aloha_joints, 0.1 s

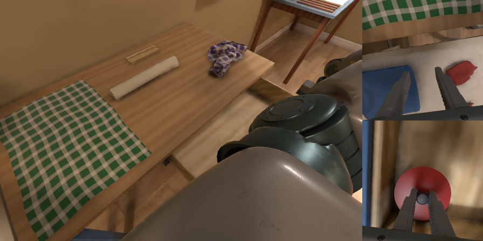R joints 41 121 -104 106 -71 30 -120, 80 -739 763, 0 0 -100, 100 1 0, 22. L joints 111 52 -109 101 -78 86 -44, 599 337 982, 0 0 -100, -100 0 0, 50. Torso joints 652. Base. Head -43 54. Camera 106 -51 1367, 42 -40 -81, -68 -73 0
[1.935, 0.914, -1.897, 1.764, -1.358, 1.496, -0.766, 0.39, 0.712, 2.109, -1.814, 1.843, -1.240, 0.530, -2.102, 0.17, 0.652, 0.000, 0.000, 0.000, -0.750, 0.950]

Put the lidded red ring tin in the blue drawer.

[1.935, 0.913, -1.897, 1.764, -1.358, 1.496, -0.766, 0.39, 0.712, 2.101, -1.824, 1.840, -1.243, 0.520, -2.099, 0.10, 0.652, 0.000, 0.000, 0.000, -0.749, 0.950]
